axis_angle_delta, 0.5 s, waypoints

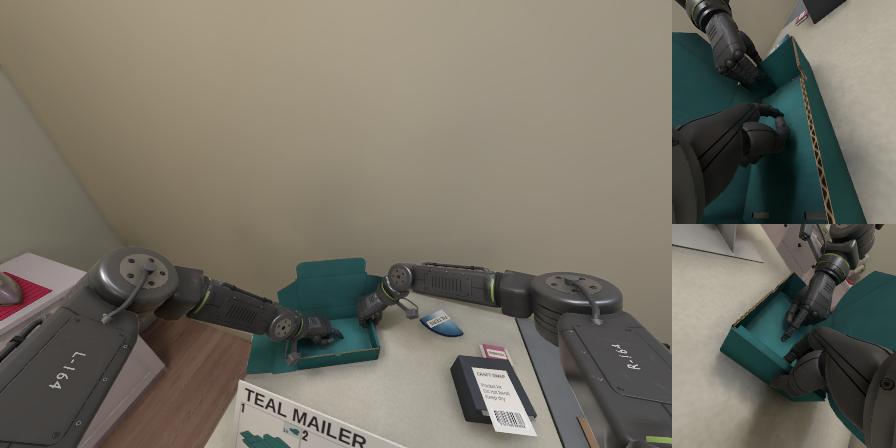R 510 -143 840, 0 -8 -100, 0 100 -8, 1, tips 12 28 105, 15 43 102, 5 40 53, -8 36 47, -19 35 43. L 491 -5 803, 2 -6 -100, -37 93 -6, 0, tips 28 -66 79, 25 -97 100, 5 -34 54, -8 -32 49, -19 -32 46. Base. Camera 141 -9 1449, 83 -8 -55, -10 -100 0

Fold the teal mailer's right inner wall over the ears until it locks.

right position: -0.1 -0.2 -0.8; rotation: -0.58 0.38 -0.72 0.8; gripper: 0.0; thumb: 0.6 3.7 -2.1; index: 0.3 -1.8 -1.1; middle: 0.0 -0.2 0.0; ring: 0.0 0.0 0.0; little: 0.0 0.0 0.0
left position: -0.1 0.3 -0.6; rotation: 0.96 0.29 -0.06 1.7; thumb: 0.0 0.0 0.0; index: -0.3 2.8 0.6; middle: 0.0 0.0 0.0; ring: 0.0 0.0 0.0; little: 0.0 0.0 0.1
base: 0.0 0.0 0.0
